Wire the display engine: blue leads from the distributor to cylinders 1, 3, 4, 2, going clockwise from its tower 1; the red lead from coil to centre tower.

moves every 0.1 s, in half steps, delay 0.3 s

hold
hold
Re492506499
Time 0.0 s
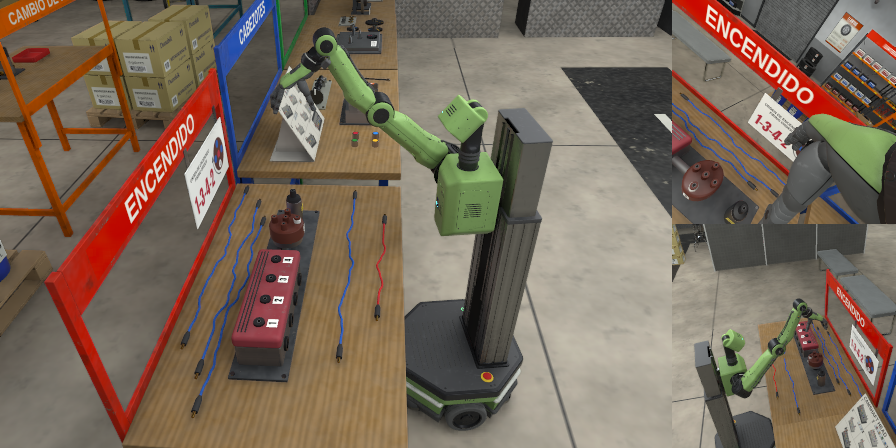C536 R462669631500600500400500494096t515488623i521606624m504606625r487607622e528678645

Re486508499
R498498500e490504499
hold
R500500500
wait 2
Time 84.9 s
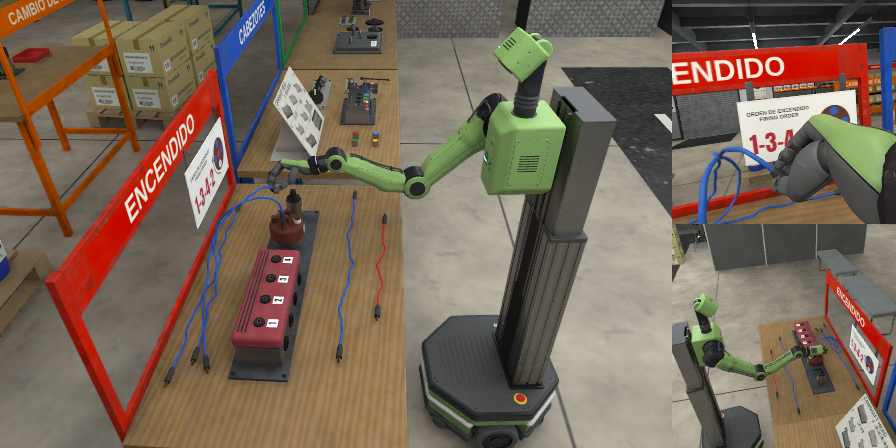C536 R446730610438562453423460549009t516532625i522556626m504557625r488554621e563738627

R496504500
hold
hold
hold
hold
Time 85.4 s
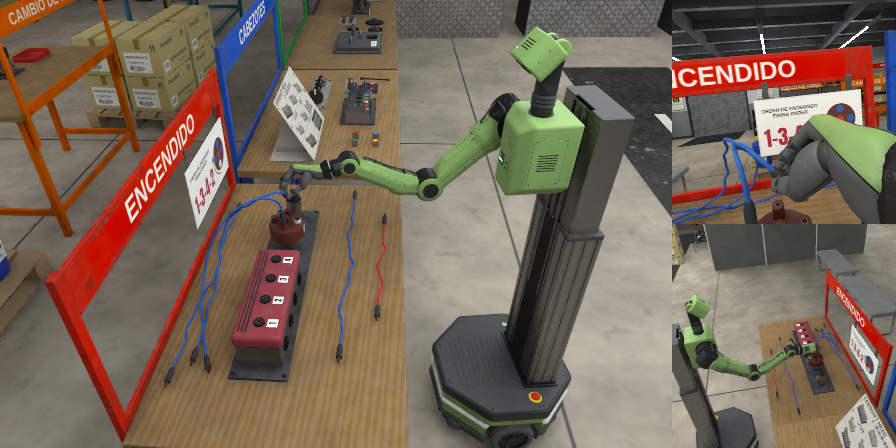C536 R451731606439563451421460547009t516532625i522556626m504557625r488554621e569738625

hold
hold
hold
hold
hold
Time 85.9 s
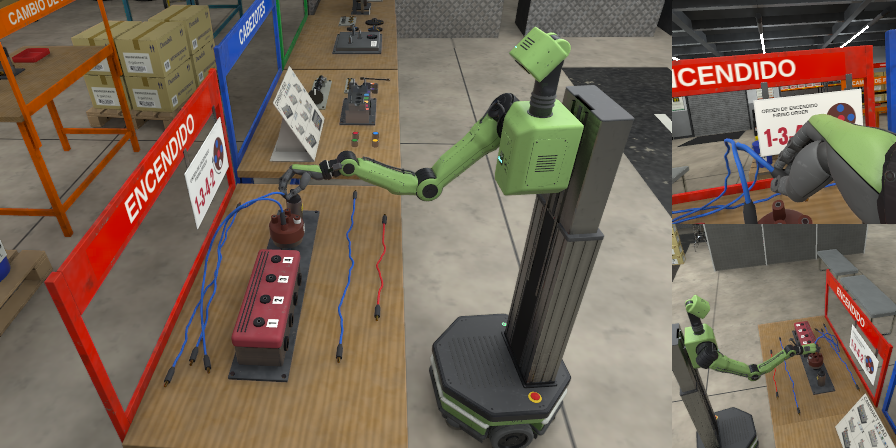C536 R451731606439563451421460547009t516532625i522556626m504557625r488554621e568738625

R500500500t498533485i498477489r501495498
hold
R500502500490502505500
R502502500479506510500
R498504500471506513500
R492502503469506513500
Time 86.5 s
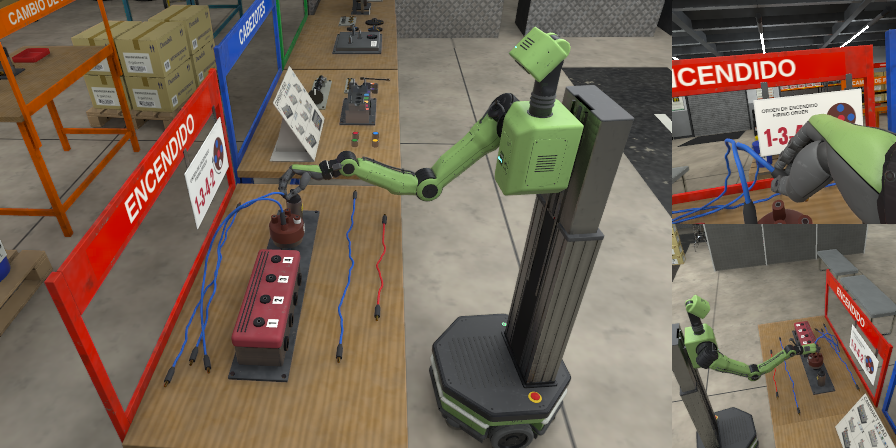C536 R451730606439562451422460548009t515532625i520556626m504557625r488554621e569739625

R486504503469506513500
R484504504469506513500
R486502505469504511500
R491498507469504511500
R493496509469504511500
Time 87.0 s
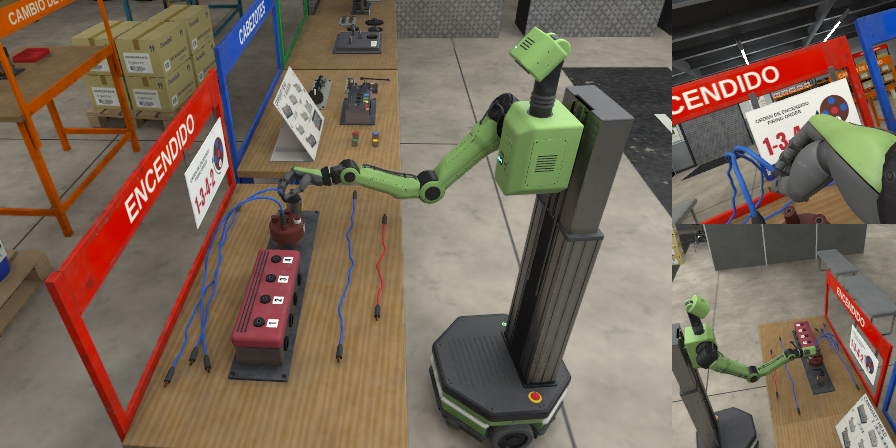C536 R449731606429537441430467564009t515532625i520556626m504557625r488554621e571741626

R493500509467502509500
R486508501469500509500
R477518494471500509500
R477530488479498506500
R481536486488498503500
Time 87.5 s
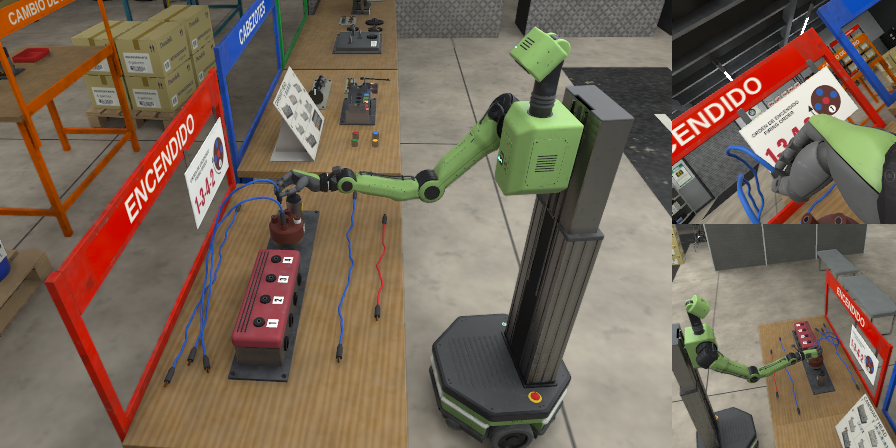C536 R446730608425514435434480572009t515532625i520556626m504557625r488554621e570740626

R489528489
R495510494
hold
hold
hold
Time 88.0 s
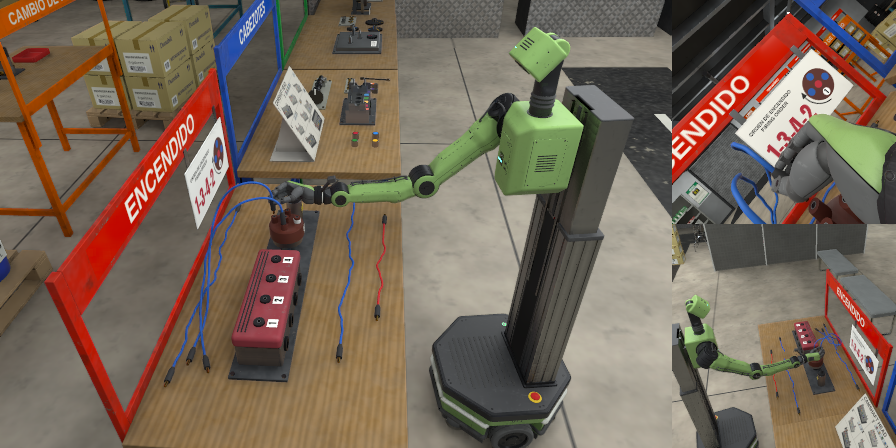C536 R441736605426502433434487574009t515532625i520556626m504557625r488554621e565735625

hold
hold
R502506502494500501500
R502514504490500501500
R502514504492500501500t500532486i499476489r500496498
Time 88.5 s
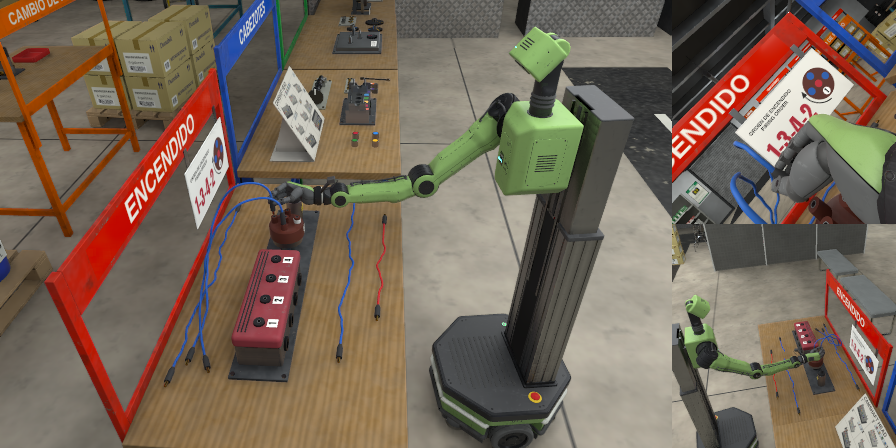C536 R441736605426502433434487574009t515532625i520556626m504557625r488554621e565735625

R500510502
R500508500
R500508500
R500508500
R500510500
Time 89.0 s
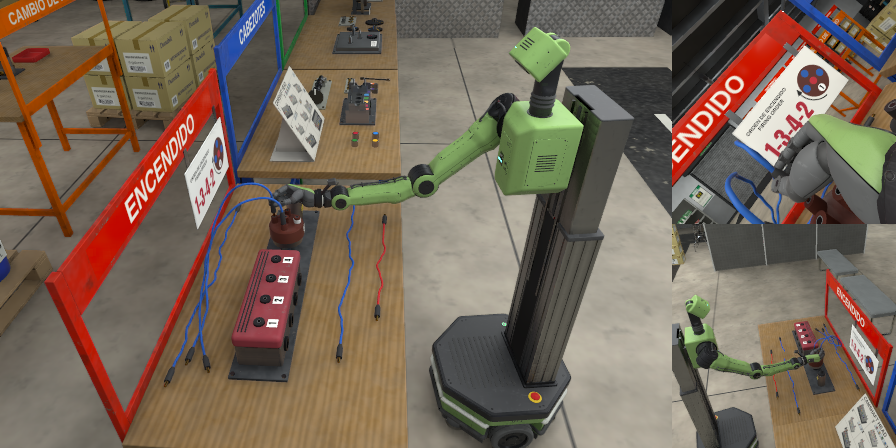C536 R442739605426499433434491574009t515532625i521556626m504557625r487554621e565735625

hold
R500506500500500498500
hold
hold
R500514498t500536483i497475488m501492496
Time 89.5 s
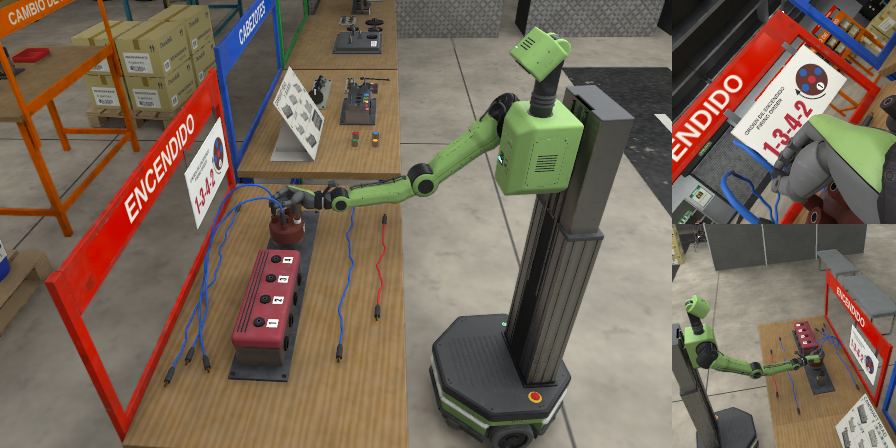C536 R442740605426499433434491574009t515532625i522556626m504557625r487554621e565734625

R500526496500500496500t501539480i497473486m501491495r501495498
R500538496499500494500t501540480
R500546498501500494500
R502554498501500492500
R504554498501500490500t504541478m500489494
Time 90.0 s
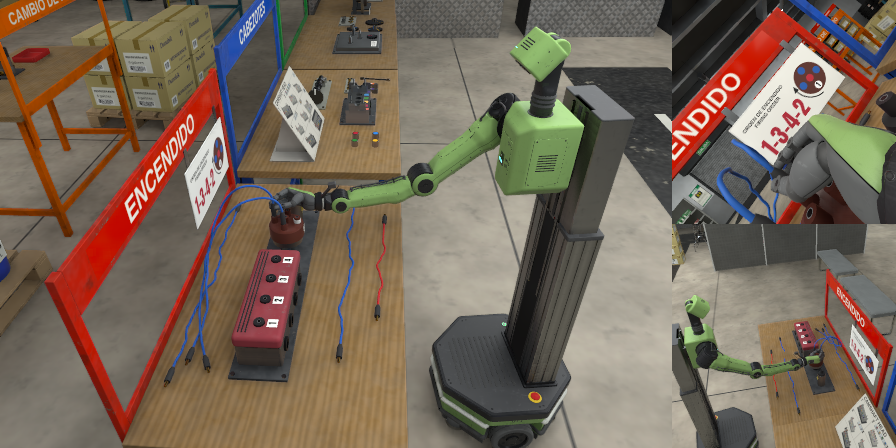C536 R442742605426498433433492574009t516533625i522556626m504557625r488554621e564733625

R504556496
R503558494503500488500
R501558494
R498558496
R498558498
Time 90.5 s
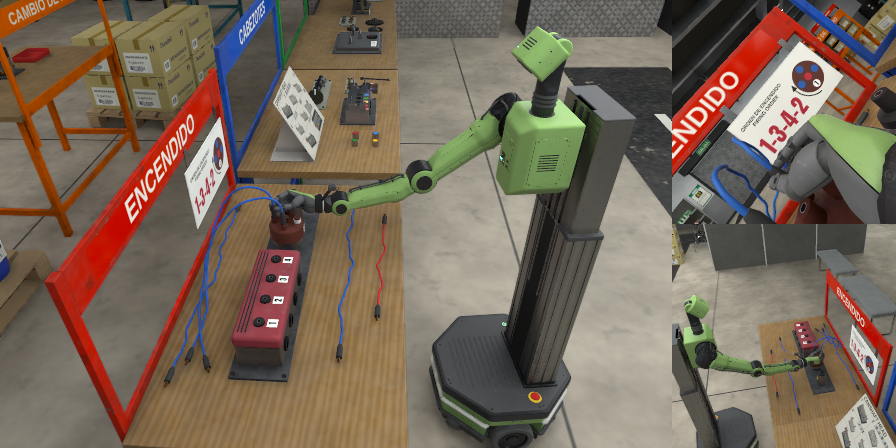C536 R442744605426499433433491574009t519534624i523558627m504558625r488555622e562731625

R500558500
R502558500
R504554500
R502534498499500492500
R500514498498500496500
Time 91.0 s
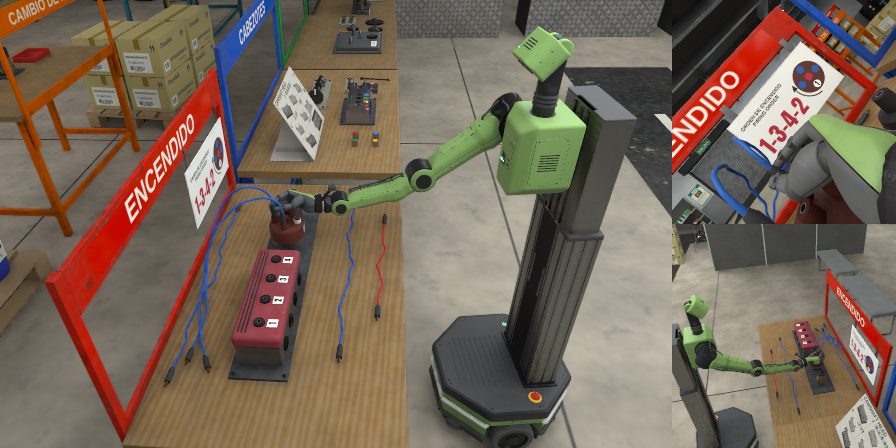C536 R442744605426499433433491574009t520534624i523558627m504557625r488554621e562730625

R500502498498500498500
R500492498498500500500
R500492498
hold
hold
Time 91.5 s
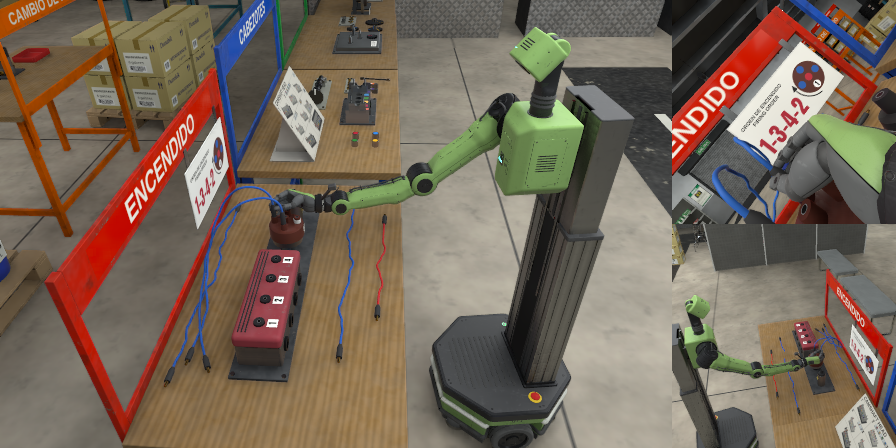C536 R442743605426499433433491574009t518534624i522557627m503557624r488554621e564734625

R500496498t501522492i498485495m501494498r500497499
R502500498t501500500i501500500m500499500r500499500
R506494503t500499500i500502500m500501500r500502500
R515488511500502500500t500498500i500503500m500503500r500503500
R528482523t500498499i500504499m500504499r500504500
R537484532502504498500t499493500i500510499m500508500r500510500
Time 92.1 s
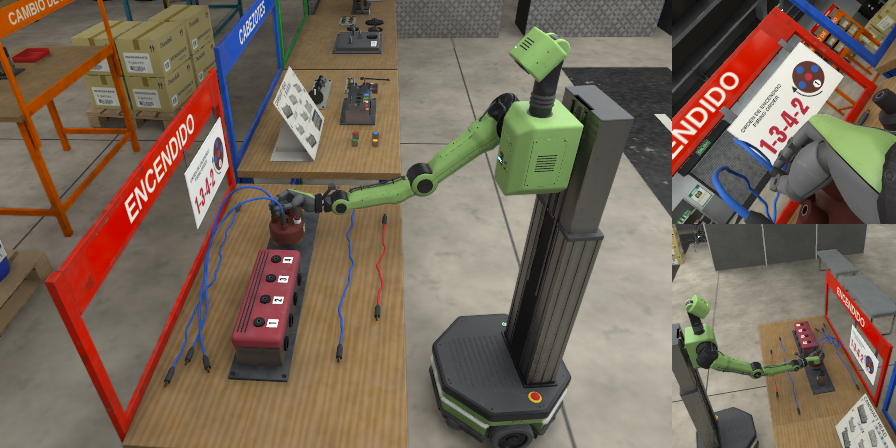C536 R442742606426498433434491574012t518532625i523558627m503558625r487555622e565734626

R548490539510504495500t499487500i499515499m500516501r500515500
R554496537519504492500t498485500i499517499m500517501r500518500
R536498523516502494500r500514500
R513498507i499505500
R500502500500500500500t499498500
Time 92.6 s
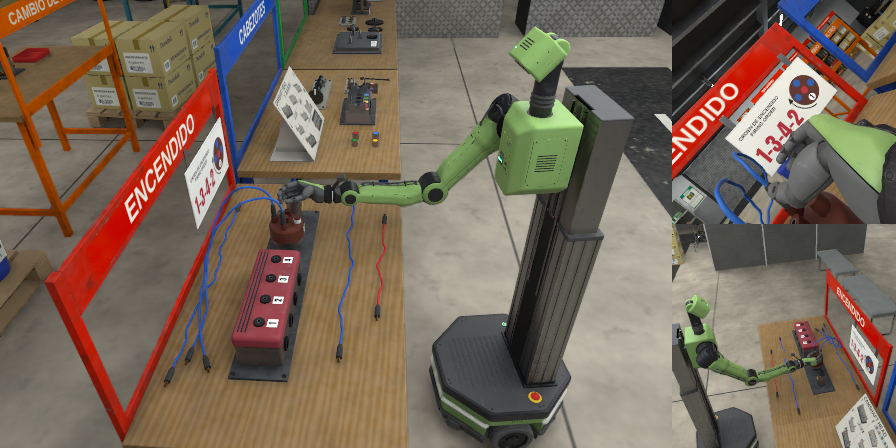C536 R453740614424506436436488576038t517520625i522574626m503574625r487571622e578747630

Rm501500500r500501500
R504500500502500498500
R521506506513500493500
R537514510525500485500
R548518513532500481500
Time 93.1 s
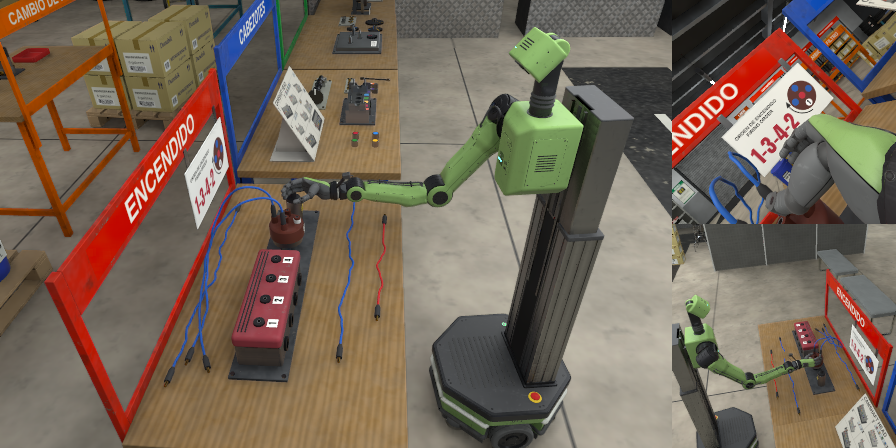C536 R455740615423509436436487576049t515514624i521579626m504579625r487579622e580749631

R549518511532498481500
R551522511532496481500
R553524511532496481500
R559524510532494479500
R563526508530494479500
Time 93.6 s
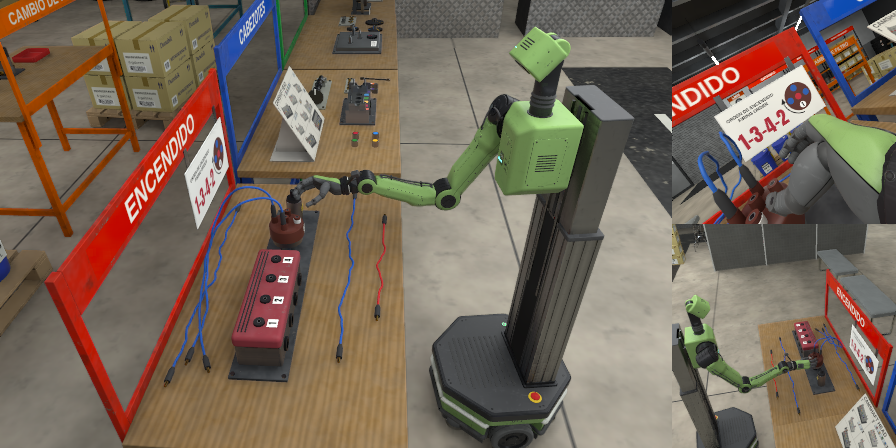C536 R467746619428538442432478570049t515514624i521579626m504579625r487579622e589755633

R561526510530492479500
R558526514530492479500
R556522519530492479500
R558520518530490479500
R560520518530490479500
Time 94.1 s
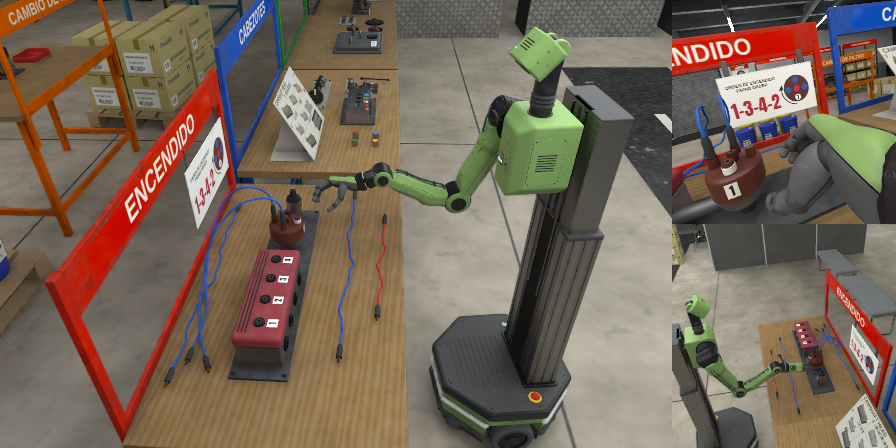C536 R485754623443569455423473557049t515514624i521579626m504579625r487579622e598759636

R562520518530488479500
R566520520530488479500
R568518519528488477500
R570518519526486477500
R572520519526486477500
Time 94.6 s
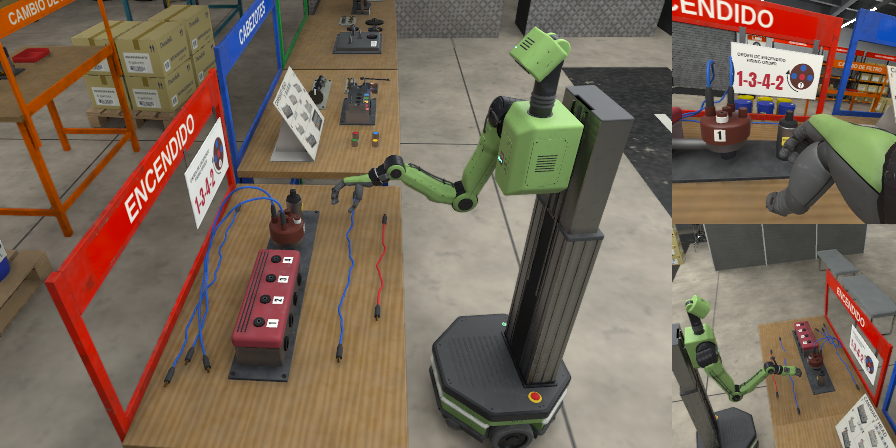C536 R503760630462588473412475541049t515514624i521579626m504579625r487579622e606762641

R574520519526484477500
R574520519526484477500
R574526519524484476500
R572532517522484478500
R554536513516486482500
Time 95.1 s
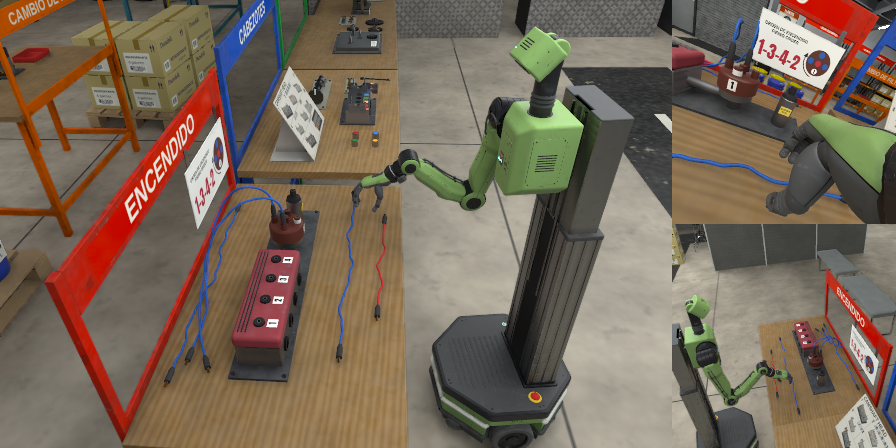C536 R524766636484598492404486524049t515514624i521579626m504579625r487579622e614763645

R535536509509492489500
R516524502503496494500
hold
hold
R498500500
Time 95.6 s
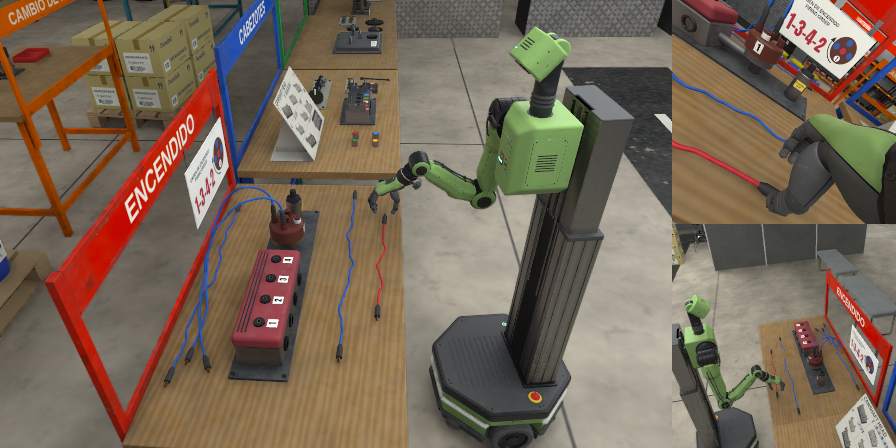C536 R535774639496600502401496514049t515514624i521579626m504579625r487579622e623764647

hold
hold
hold
R498498500
hold
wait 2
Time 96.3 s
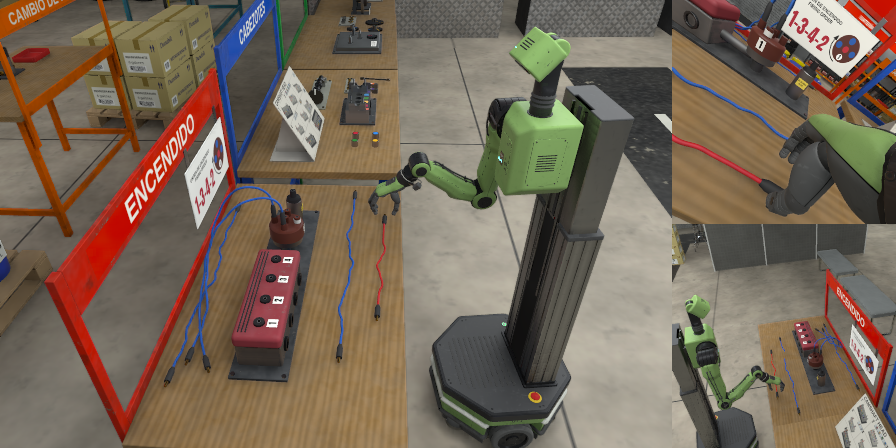C536 R535774639496600501401496514049t515514624i521579626m504579625r487579622e623764647

R502520504t500505500i500495500m500495500r500495500
R503538506498502500500
R502546504t500505500i500494500m500495500r500495500
R500542502t500504500i500494500m500495500r500495500
R498532500t500504500i500494500m500495500r500495500
R498522498t500504500i500494500m500495500r500495500
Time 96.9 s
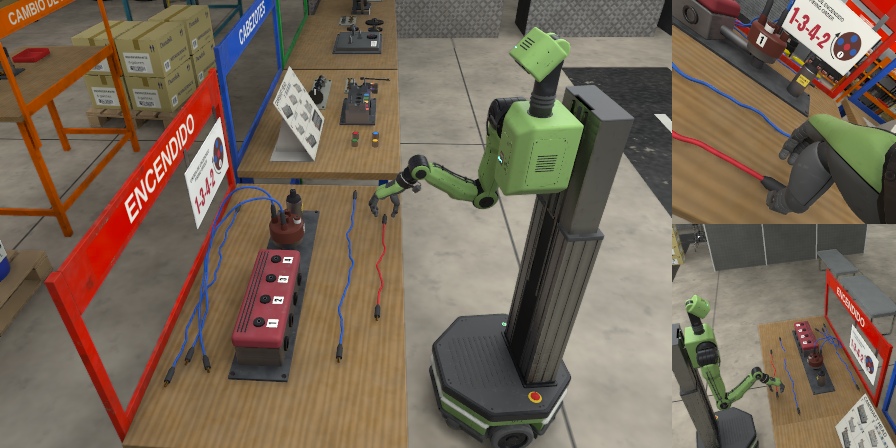C536 R535779639496600501401496515041t515518624i521574626m504575625r487575622e627764648

R500510498t500504500i500494500m500495500r500495500
R502504500500500500500t500505500i500494500m500495500r500495500
Rt500505500i500494500m500495500r500495500
Rt500505500i500494500m500495500r500495500
Rt500506500i500494500m500495500r500495500
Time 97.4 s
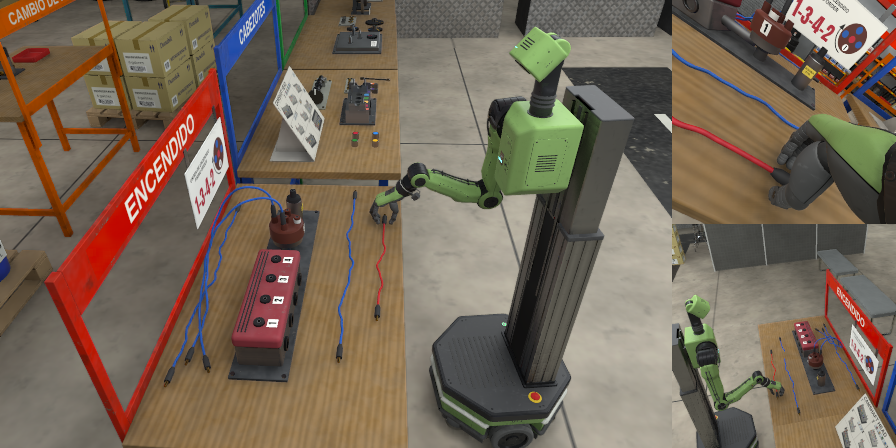C536 R535785639496600500401496515027t515523625i521564626m504567625r487567622e629764648

R498504502t501507500i500493500m500495500r500495500
Rt501508500i500493500m500495500r500495500
Rt501509499i500493499m500495500r500495500
Rt500507499i500497499m500495500r500495500
Rt500504499m500494500r500495500
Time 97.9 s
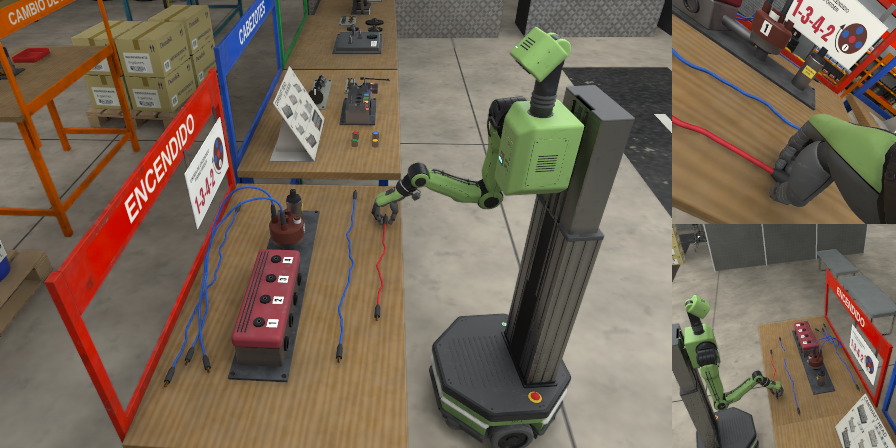C536 R535785639496600500401496515016t514526625i521556626m504560625r487560622e628764648

Rt501512497i499493498m500498499r500493500
Rt502524492i499486495m500496497r501497499
Rt504536486i498480492m500493495r501495498
Rt504537484i498479490m500492495r501494497
Ri497479490r501495498
